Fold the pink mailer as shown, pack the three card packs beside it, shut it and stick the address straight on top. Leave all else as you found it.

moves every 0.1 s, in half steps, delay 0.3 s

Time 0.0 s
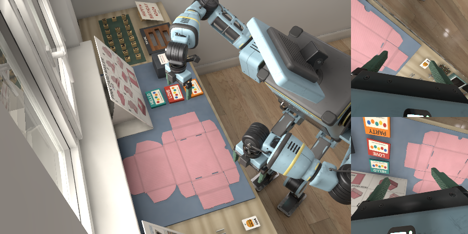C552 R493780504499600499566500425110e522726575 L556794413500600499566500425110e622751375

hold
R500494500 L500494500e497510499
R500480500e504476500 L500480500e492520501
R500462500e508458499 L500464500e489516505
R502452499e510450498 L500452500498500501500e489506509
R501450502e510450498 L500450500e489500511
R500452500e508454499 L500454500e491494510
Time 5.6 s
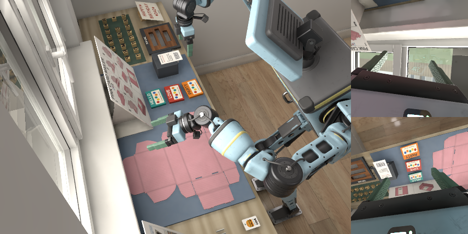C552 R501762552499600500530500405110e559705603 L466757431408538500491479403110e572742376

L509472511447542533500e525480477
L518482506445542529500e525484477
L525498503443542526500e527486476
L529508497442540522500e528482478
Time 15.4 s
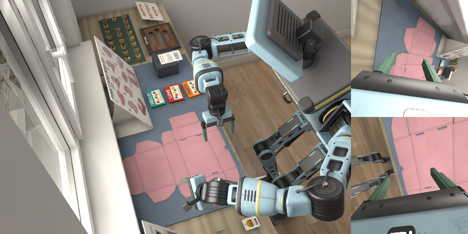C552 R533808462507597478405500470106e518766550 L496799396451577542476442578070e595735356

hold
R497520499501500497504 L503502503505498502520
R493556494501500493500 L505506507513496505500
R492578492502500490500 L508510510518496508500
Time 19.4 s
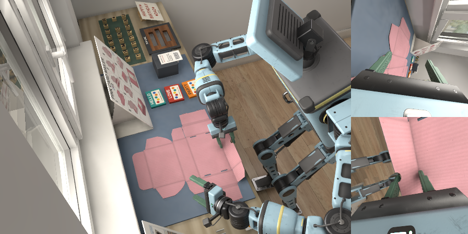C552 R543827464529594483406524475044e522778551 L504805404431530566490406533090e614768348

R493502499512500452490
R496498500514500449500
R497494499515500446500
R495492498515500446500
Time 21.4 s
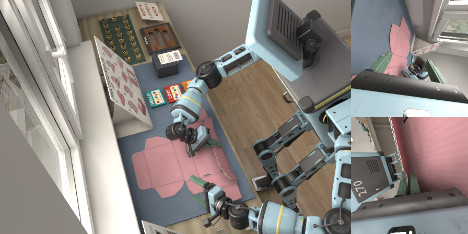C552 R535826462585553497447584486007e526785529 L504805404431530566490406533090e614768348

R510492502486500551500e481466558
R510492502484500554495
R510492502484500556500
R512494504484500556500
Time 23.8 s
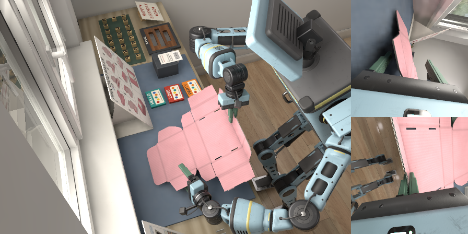C552 R545786465500597475404493474003e517750548 L493814427450516585496401516090e594784364

R488596496498502505500 L494486496504502520494
R483594496499504507500 L496490500503502518500
R482590494499506507500 L496492502501502519500
R482578494499506507500e507536501 L496494502501502519500
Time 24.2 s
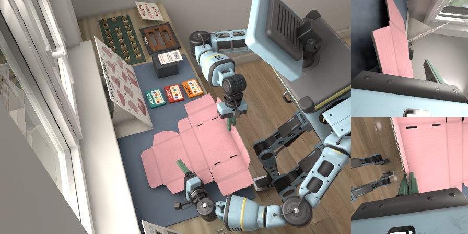C552 R544802465499597474404491472003e518759550 L490812429452510587507402516074e590786368

R485562495500506504531e505526502 L498496501501502519496
R490532498501506497500 L497494499501504517500
R496504500502504490540 L495494498499504518500
R493492499504502488537 L493494499497504519500
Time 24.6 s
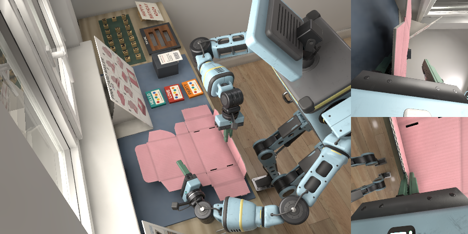C552 R542821464495596473405487472003e519769551 L489811428454502589522403514070e589789371

R488492496505502485540 L495496498498504516500
R482494494506502482532 L497498497500502511500
R482496494506500482538
R482502494503500486500 L500500500500500500500
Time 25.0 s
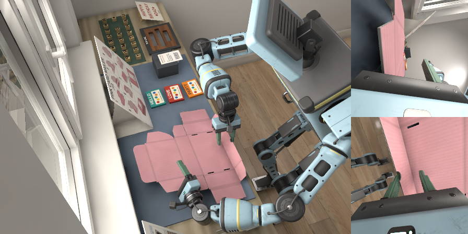C552 R540822464502597475404495474057e520771552 L487810428457497590535408514070e586791374

R483512496502500490513
R486532497502500495500
R493546499 L502498499499502503490
R498534501 L507490501495508515500
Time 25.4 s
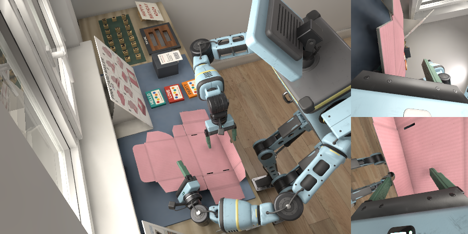C552 R536822462513597478404507474106e520771551 L487809428458496590538409514070e585791376

R501518502 L514480503493512529482
L519476503487516538500
L521476504480516541481
L522474506476514540500
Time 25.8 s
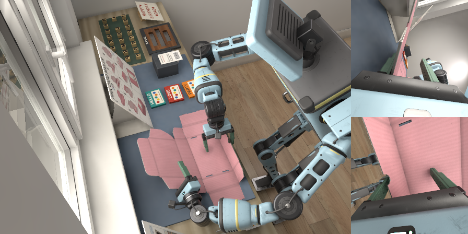C552 R535828462513597478404507474106e520774550 L489808428461495592546412514054e585791376

L526476506476514540487
L529478507476512540500
L532476509476510540495
L536476509475510539500e526478463
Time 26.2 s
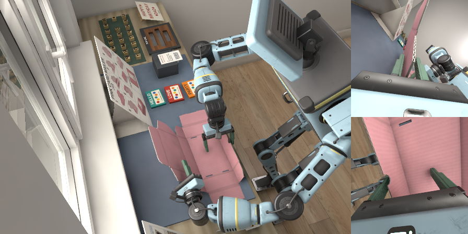C552 R535828462513597478404507474106e520774550 L493803429473500596571433520021e584788375

L537480511476508536500e528478463
L532486510483504533500
L525490509491502530487
L513494505496500517500
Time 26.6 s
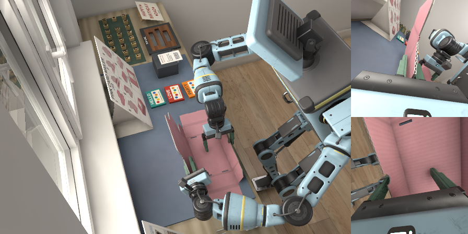C552 R534828462512597478404507474106e520774551 L501798431478511597589462524013e588785368

hold
L502500504499502498500
hold
hold
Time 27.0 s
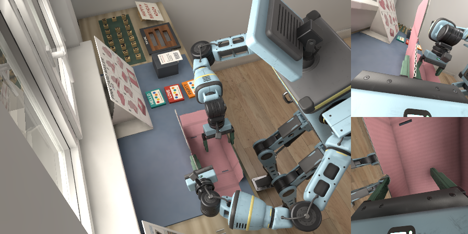C552 R535828462512597479404506474106e520774551 L505797432476513596594480526002e594784364

R500456506 L505500502500502500500
R499402520500500496500e489446520 L509500505498502505500
R492388549492500497500 L510498502497500508500
R491412584487500499460 L512500502497500508500
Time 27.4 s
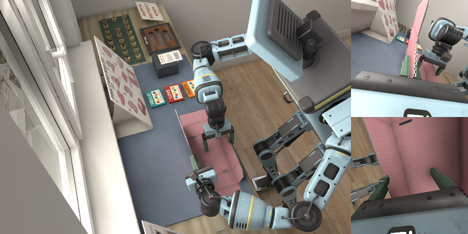C552 R535827462513597479404507474106e520774551 L505796432476513596595481526002e594784363

R498450611483500501460 L512500504496500510500
R507482622483500501460 L516500507495500515500
R513506626483500501460 L522500506495500519500
R515518626485500500460 L531500507493500525500
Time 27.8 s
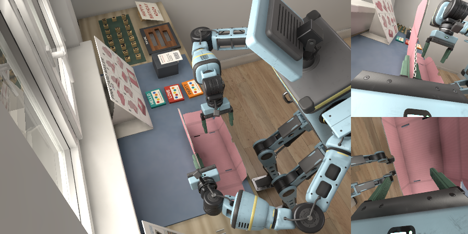C552 R533806475513595472404506474096e520764563 L508796433476514596596486526002e596784362

R511532625484500498460 L541504511490502534500
R503536611485502500460 L549510514487502542500
R499524570490502502469 L554514515487500547500
R499508524 L555520514487502547500
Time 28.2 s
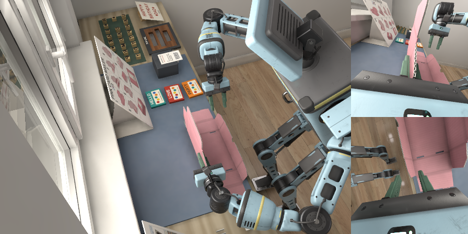C552 R536808503513591460404502473039e536764597 L513796435473514595596503527002e601786360

L553528513487502547500
R497502497 L548536512487502547500e550522495
Re494494496 L544542512488500544500
L536544509489500537500
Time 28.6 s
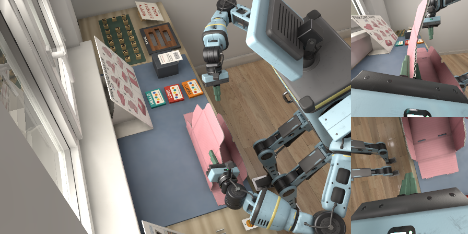C552 R536812516511588454403499474000e553761614 L525798438469512594589539524002e613789357

L526542506491502532500
L519534503493500525500
L510522502495500513500
hold
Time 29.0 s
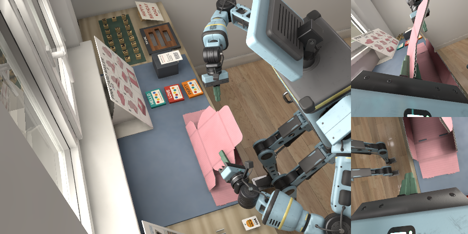C552 R536812515511588454403499474000e552760614 L535804441465510593571568519002e623794356

hold
L495504498501500493500
L481490495505498476500
L463474489511498459500
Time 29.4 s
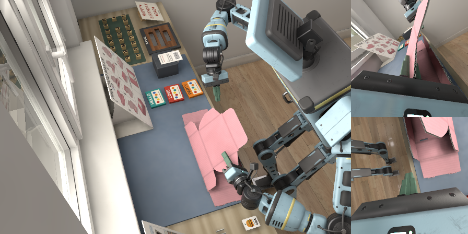C552 R536812515512588454403499474000e552760614 L537807441465509593564575517002e627797358

L453468487512500452500
L449470486514500451500
L446476485514498449500
L444480484514498449500
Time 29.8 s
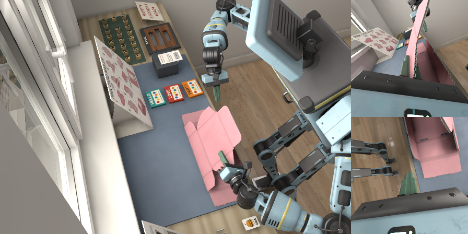C552 R536812515512588455403499474000e552760614 L532803440466511594577560521002e623794357

L443486482514498449500
L441492483512500452500e443476513
L441498483512500452500e440478518
L446502484511498454500e446484522
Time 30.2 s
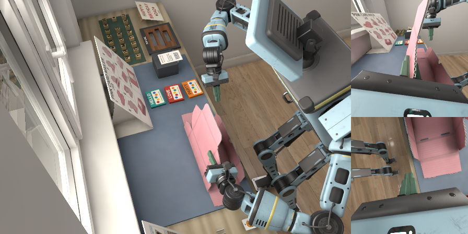C552 R536812515512588455403499474000e552760614 L521797437471513595593526525002e611789357

L466504490507498471500e467492516
hold
hold
L500502500
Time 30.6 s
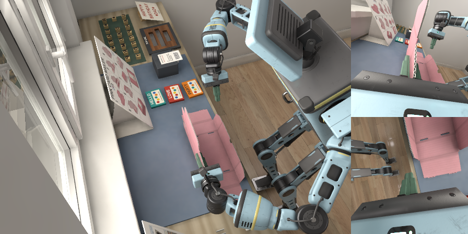C552 R536812515512588455403499474000e552760614 L509796434476514596596492526002e599785361

R500502496
R507516469
R515534442499498498500
R517546432
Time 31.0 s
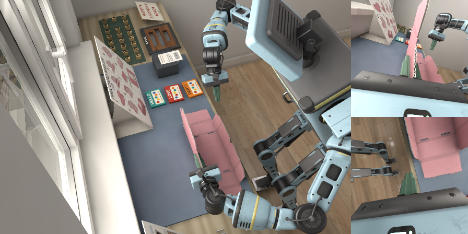C552 R536812515512588455403499474000e552760614 L509796434476514596596490526002e598784362

R513552436
R488548451
R463538463
R453522476
